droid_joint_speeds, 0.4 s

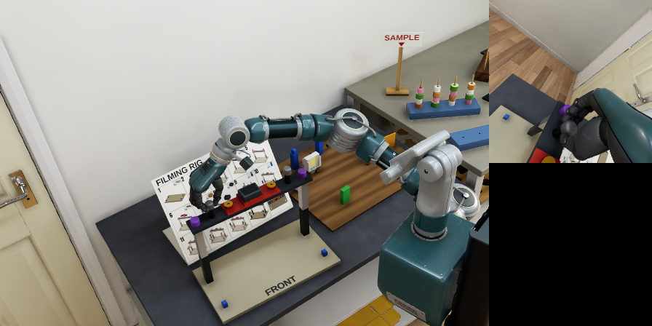R joints 112 -1 -88 56 115 -66 -12, 575 219 1074, 2 1 -100, 33 94 2, 14, tips 14 32 123, 24 61 125, 5 61 125, -10 43 56, -22 42 51. Torso joints 558. Base. Camera -286 852 2085, 57 -52 -64, -73 -67 -11

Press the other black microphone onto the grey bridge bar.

[0.02, 0.00, 0.01, 0.01, 0.00, -0.01, 0.01, 0.80, -0.008, -0.066, 0.024, 0.005, 0.038, 0.011, -0.004, 0.038, 0.014, 0.000, 0.000, 0.000, 0.000, 0.000, 0.000, 0.001, 0.000, 0.000, 0.000]
